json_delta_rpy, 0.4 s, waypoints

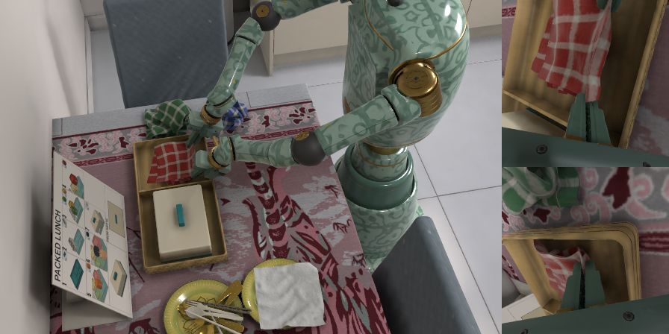R 643 -71 41, 55 9 -83, -83 1 -55, 3. L 643 55 40, 54 -27 -80, -83 0 -56, 2. Base. Camera 675 1277 1629, -10 -61 -79, -98 19 -1

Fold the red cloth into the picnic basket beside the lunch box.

{"right": {"position": {"x": -21.2, "y": -0.6, "z": 4.8}, "rotation": {"roll": -0.4, "pitch": 3.8, "yaw": 0.0}, "grip": 0.01}, "left": {"position": {"x": -21.1, "y": 0.4, "z": 4.3}, "rotation": {"roll": 0.1, "pitch": 3.7, "yaw": -0.1}, "grip": 0.01}, "base": {"forward": 0.0, "left": -0.2, "turn_left": 0.0}}
